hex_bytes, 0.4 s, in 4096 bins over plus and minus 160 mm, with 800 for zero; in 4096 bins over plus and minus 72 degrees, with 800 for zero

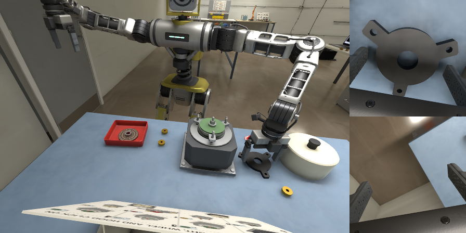R -466 167 749, 0 100 0, 90 0 -44, 110. L 334 472 411, 0 100 0, 100 0 3, 110. Base. Camera 498, 1 57 82, 100 -2 0

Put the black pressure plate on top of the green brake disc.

8008008008008008000007FB7FF8A3800800800000800800800
